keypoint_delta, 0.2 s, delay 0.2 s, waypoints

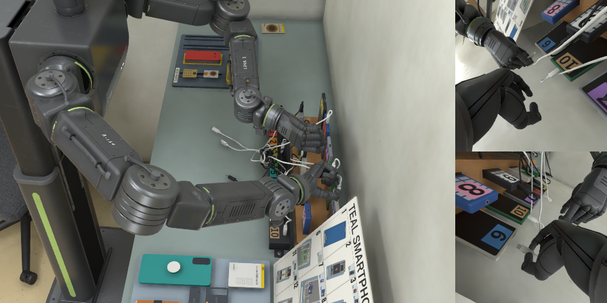R 256 913 794, 94 34 -4, 4 0 100, 1, tips 15 29 90, 15 47 92, 5 38 53, -9 36 47, -18 35 43. L 234 876 917, 98 14 12, -12 1 99, 6, tips 14 -26 90, 15 -53 92, 5 -37 62, -9 -34 55, -18 -32 50. Base. Camera 1109, 0 71 71, 100 0 0

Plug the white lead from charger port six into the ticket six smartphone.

R499511497505485509504485500t500505498i501495497m500500501r500499501l501499501 L500500499499500506500500497t500501500i500500499m500500500r500500499l501500499 B500501500
